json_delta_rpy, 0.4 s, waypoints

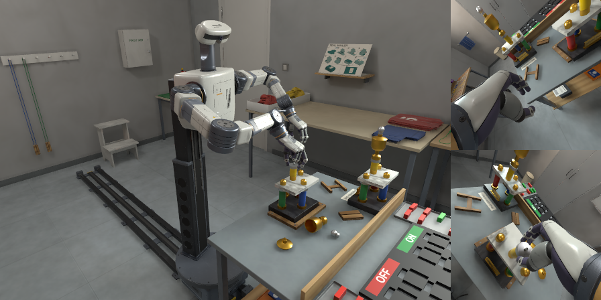R 503 -31 225, 0 1 -100, 99 13 0, 32, tips 15 22 125, 24 68 126, 6 70 125, -10 43 56, -22 42 51. L 402 300 202, 0 0 -100, -97 26 0, 35, tips 15 -22 124, 24 -72 125, 6 -72 126, -10 -40 66, -21 -39 60. Base. Camera 870 -1145 775, -50 78 -38, 85 53 -3

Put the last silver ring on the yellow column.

{"right": {"position": {"x": 17.1, "y": -14.4, "z": 22.2}, "rotation": {"roll": 4.8, "pitch": -0.6, "yaw": -2.9}, "grip": 0.47, "thumb": {"thumb_x": 0.0, "thumb_y": -8.1, "thumb_z": -0.2}, "index": {"index_x": -0.1, "index_y": 10.5, "index_z": -0.1}, "middle": {"middle_x": 0.0, "middle_y": 9.4, "middle_z": -0.1}, "ring": {"ring_x": 0.0, "ring_y": -1.0, "ring_z": 2.0}, "little": {"little_x": 0.8, "little_y": -0.8, "little_z": 0.6}}, "left": {"position": {"x": 0.2, "y": 0.2, "z": -0.1}, "grip": 0.38, "thumb": {"thumb_x": -0.4, "thumb_y": 0.7, "thumb_z": 0.3}, "index": {"index_x": 0.0, "index_y": 0.1, "index_z": 0.0}, "middle": {"middle_x": 0.0, "middle_y": 0.0, "middle_z": -0.4}, "ring": {"ring_x": 0.0, "ring_y": 0.0, "ring_z": -0.5}, "little": {"little_x": 0.3, "little_y": -0.2, "little_z": -0.9}}, "base": {"forward": 0.0, "left": -0.1, "turn_left": 0.0}}
